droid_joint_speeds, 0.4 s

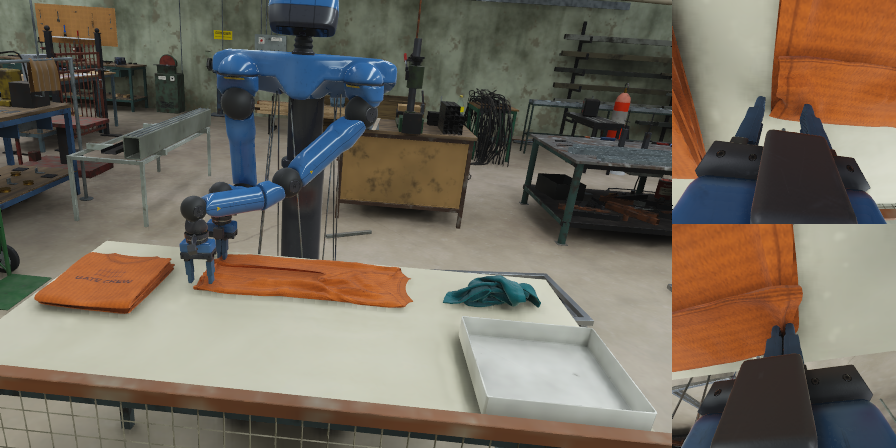R joints 1 -22 134 0 -112 -1, 284 -219 20, 0 0 -100, 0 -100 0, 6. L joints -48 48 42 -3 -92 -132, 489 -224 32, 0 7 -100, 0 100 7, 52. Torso joints 646. Base. Camera 1822 242 736, -94 -5 -35, -7 100 6

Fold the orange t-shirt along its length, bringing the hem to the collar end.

[0.00, 0.00, 0.00, 0.00, 0.00, 0.00, 0.96, -0.02, 0.07, -0.24, -0.05, 0.14, 0.03, 0.48, 0.000, 0.000, 0.000, 0.000]
